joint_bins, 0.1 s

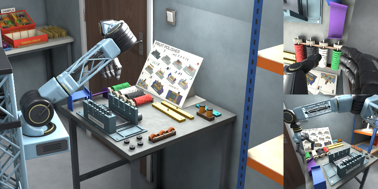R joints 0 57 77 92 -60 88 -22, 577 447 129, 5 -17 -99, -28 94 -17, 57, tips 0 -41 176, 30 39 178, 0 39 178, -30 39 178. Torso joints 388. Base. Camera -229 -1942 1104, 35 85 -40, 92 -38 0

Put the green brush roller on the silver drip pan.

132 127 128 129 128 127 127 97 128 128 128 128 128 128 128 128 128 128 128 128 128 128 128 131
